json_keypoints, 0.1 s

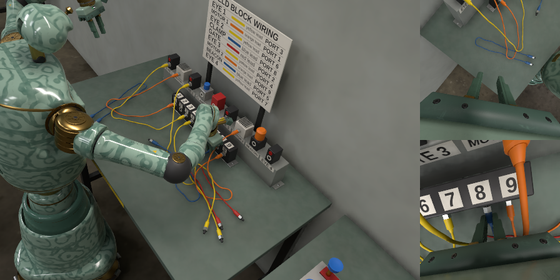R 559 -321 892, 21 0 -98, 0 -100 0, 13. L 409 311 1116, 16 -30 -94, -89 -45 -1, 32. Base. Camera -124 -1019 1937, 49 51 -71, 79 -60 12
{"right": {"points": [533.0, -320.9, 1009.5, 558.5, -304.5, 892.3, 558.7, -337.3, 892.3]}, "left": {"points": [389.9, 347.1, 1229.0, 386.4, 299.1, 1116.1, 432.4, 322.5, 1116.5]}, "base": [0.0, 0.0, 0.000]}

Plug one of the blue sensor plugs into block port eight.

{"right": {"points": [542.2, -321.3, 1008.2, 571.5, -311.7, 891.8, 571.4, -331.9, 891.9]}, "left": {"points": [392.2, 347.3, 1228.1, 388.5, 299.3, 1115.2, 434.5, 322.6, 1115.5]}, "base": [-0.2, 0.0, -0.001]}
